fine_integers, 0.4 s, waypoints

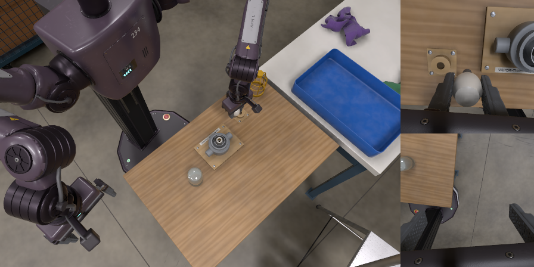R 383 -392 472, 0 0 -100, 0 -100 0, 110. L 419 171 118, 0 0 -100, -26 -97 0, 34. Base. Camera 637 -293 1095, -26 29 -92, 80 60 -4
38273,-39231,47156,-31412,8,26,11000,41876,17086,11790,-31138,4066,-17,3398,0,0,0

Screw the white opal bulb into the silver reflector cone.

38289,-39377,47019,-31406,1,27,11000,42406,8226,14343,-31158,4078,11,2964,2,-1,-2
